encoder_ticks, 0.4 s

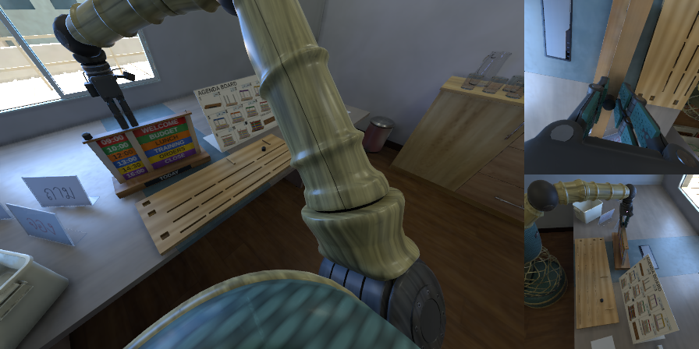R joints 135 7 39 73 -32 -74 124, 851 -8 259, 0 0 -100, -100 -3 0, 20. Torso joints 443. Camera 116 -49 545, 58 -43 -69, -59 -81 0
3588,2130,2487,2880,1686,1202,3454,20,443

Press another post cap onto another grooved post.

3576,2130,2485,2887,1680,1218,3458,0,442
